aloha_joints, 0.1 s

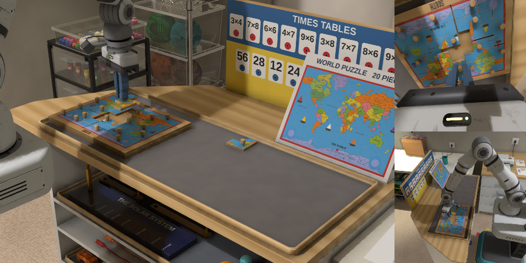R joints -14 33 118 0 29 22, 506 114 83, 0 0 -100, 14 99 0, 10. Torso joints 506. Base. Camera -355 -1034 667, 63 64 -44, 71 -71 0
[-0.249, 0.572, 2.064, 0.003, 0.509, 0.388, 0.09, 0.506, 0.000, 0.000, 0.000]

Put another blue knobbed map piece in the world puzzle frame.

[-0.249, 0.592, 2.064, 0.002, 0.489, 0.388, 0.06, 0.506, 0.000, 0.000, 0.000]
